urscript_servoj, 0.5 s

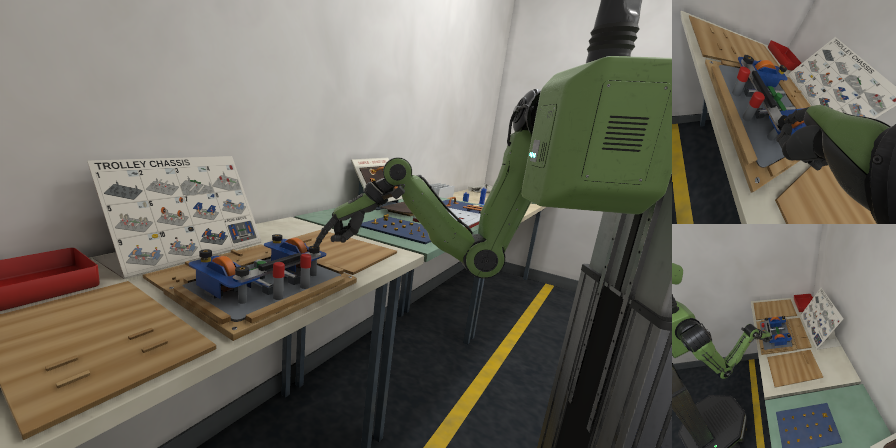R joints 10 -4 126 -98 -7, 486 -128 94, 3 1 -100, 99 10 3, 0, tips 33 78 94, 29 119 118, 5 40 64, -10 37 59. Torso joints 737. Base. Camera 400 730 383, 13 -96 -26, -99 -15 6
servoj([0.1814, -0.0764, 2.1951, -1.7054, -0.1160])
rq_move(255)
set_thumb([0.033, 0.078, 0.094])
set_index([0.029, 0.119, 0.118])
set_middle([0.005, 0.040, 0.064])
set_ring([-0.010, 0.037, 0.059])
set_torso([0.737])
set_base([0.000, 0.000, 0.0000])

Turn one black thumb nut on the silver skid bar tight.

servoj([0.2715, -0.0800, 2.0471, -1.6851, -0.1259])
set_thumb([0.033, 0.079, 0.094])
set_index([0.026, 0.101, 0.124])
set_middle([0.006, 0.040, 0.064])
set_base([0.000, 0.000, -0.0012])
